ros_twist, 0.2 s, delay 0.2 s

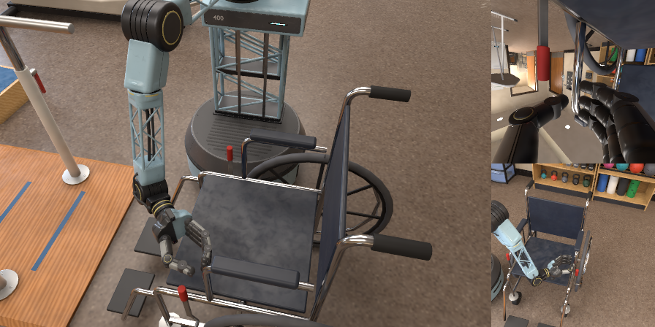R 924 65 624, 69 71 -10, -72 70 -2, 17, tips 0 -21 175, 30 19 177, 0 20 178, -30 21 179. Camera 1340 286 1523, -65 -14 -74, -21 98 0

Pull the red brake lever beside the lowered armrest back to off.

twist: {linear: {x: -0.008, y: -0.090, z: 0.006}, angular: {x: -0.88, y: -0.32, z: -0.04}}
gripper: {position: 0.031}
thumb: {thumb_x: 0.000, thumb_y: 0.000, thumb_z: 0.000}
index: {index_x: 0.000, index_y: 0.000, index_z: 0.000}
middle: {middle_x: 0.000, middle_y: 0.000, middle_z: 0.000}
ring: {ring_x: 0.000, ring_y: 0.000, ring_z: 0.000}
